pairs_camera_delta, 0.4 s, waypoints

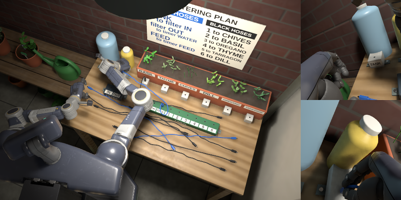R -177 -186 1682, -7 36 93, 67 -67 31, 0, tips 14 38 124, 23 51 125, 6 55 125, -10 42 58, -22 41 52. L -366 -64 1590, 22 -3 98, 13 99 0, 26, tips 16 -19 106, 16 -76 108, 6 -44 74, -10 -40 66, -21 -39 60. Base. Camera 2372, -2 -42 -91

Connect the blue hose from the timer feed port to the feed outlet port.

R: position x=+0 y=+11 z=+18 rotation rx=-0.1 ry=+0.0 rz=+0.0 thumb thumb_x=+1 thumb_y=+7 thumb_z=-2 index index_x=-1 index_y=-3 index_z=-1 middle middle_x=+0 middle_y=-2 middle_z=-1 ring ring_x=+0 ring_y=+0 ring_z=+0 little little_x=+0 little_y=+0 little_z=+0 | L: position x=+0 y=+0 z=+1 rotation rx=-0.1 ry=+0.0 rz=+0.0 grip=+1 thumb thumb_x=+0 thumb_y=+0 thumb_z=+0 index index_x=+0 index_y=+0 index_z=+0 middle middle_x=+0 middle_y=+0 middle_z=+0 ring ring_x=+0 ring_y=+0 ring_z=+0 little little_x=+0 little_y=+0 little_z=+0 | base forward=+0 left=+0 turn_left=+0.0
